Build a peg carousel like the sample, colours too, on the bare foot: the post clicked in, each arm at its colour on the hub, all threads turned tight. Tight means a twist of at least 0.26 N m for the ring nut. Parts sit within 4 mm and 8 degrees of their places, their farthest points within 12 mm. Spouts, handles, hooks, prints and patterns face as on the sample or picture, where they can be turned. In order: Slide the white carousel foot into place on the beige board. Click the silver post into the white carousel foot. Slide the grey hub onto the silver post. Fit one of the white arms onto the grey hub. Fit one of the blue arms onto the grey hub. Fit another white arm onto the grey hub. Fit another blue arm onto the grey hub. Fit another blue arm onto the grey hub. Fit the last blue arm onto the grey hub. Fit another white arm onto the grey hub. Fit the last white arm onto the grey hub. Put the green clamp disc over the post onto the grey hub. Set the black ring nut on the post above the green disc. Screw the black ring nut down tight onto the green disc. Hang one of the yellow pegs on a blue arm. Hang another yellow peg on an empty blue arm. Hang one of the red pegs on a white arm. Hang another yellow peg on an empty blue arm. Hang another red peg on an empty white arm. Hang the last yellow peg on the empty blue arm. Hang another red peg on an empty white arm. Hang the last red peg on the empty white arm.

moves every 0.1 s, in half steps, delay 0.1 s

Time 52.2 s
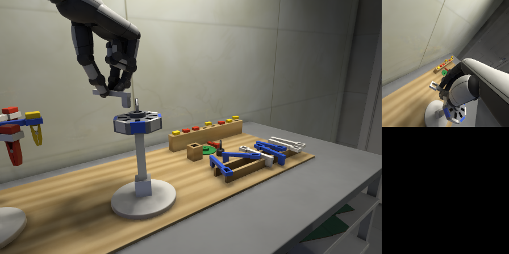C517 R450514387496599512558493581006t522555676i533582678m509582677r486560580l469559572e533448309

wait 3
R502504494502498499500
R503512490504496499500t501517495m499491496r499501499
R502516488504496499500
R502514492504496499500
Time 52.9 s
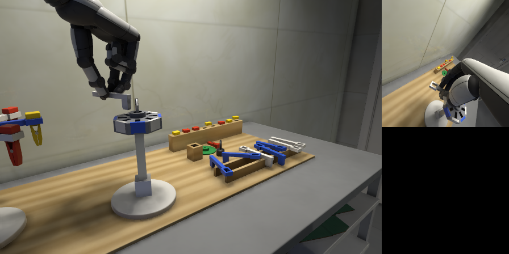C517 R450516386497599513556491582006t521554676i533581678m509582677r486561580l469559572e534447308

R503514497
R504512499
R502506499
R502500499
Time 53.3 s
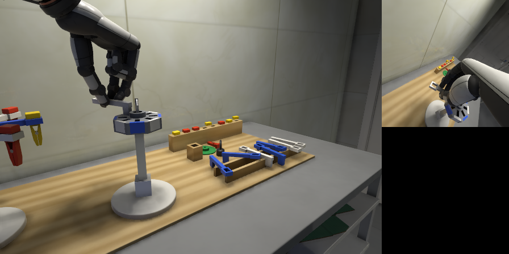C517 R450519385497599515555489583006t521554676i533581678m509582677r485561579l469559572e534447308

R502498499t501516494i499492497m500492496
hold
hold
R502506499
R502514499t501517494i498491497m499491496
